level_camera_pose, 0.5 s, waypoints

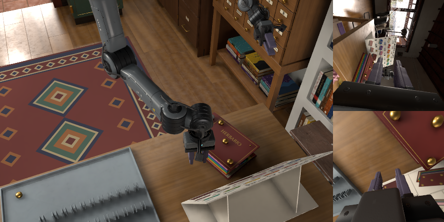R 88 973 680, 1 100 0, 99 -1 11, 34. L 407 855 1125, 9 8 -99, -9 -99 -9, 29. Base. Camera 1081, -1 73 68, 100 2 0
R522743420501600500599499511034 L602714531509508401491401491029 B500500500

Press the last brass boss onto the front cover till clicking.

R472743414499600500594501465034
